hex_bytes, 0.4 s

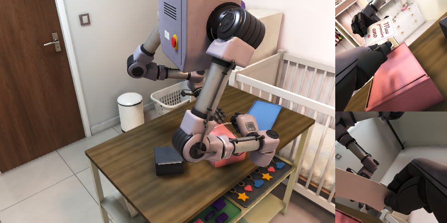R 266 656 976, -16 50 85, -9 -87 49, 0, tips 15 43 123, 21 55 125, 5 54 124, -12 42 56, -28 40 51. L 174 760 1141, 11 95 -30, -39 32 86, 29, tips 55 -104 74, 30 -143 97, 5 -153 102, -20 -145 98, -44 -122 85. Base. Camera 1656, -1 52 85, 100 3 0

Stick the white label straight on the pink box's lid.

800800800800800800FF7800800800800800800800800800800800800800800800800800800800800800B05800800800800800800800800800800800800800800800898805A20
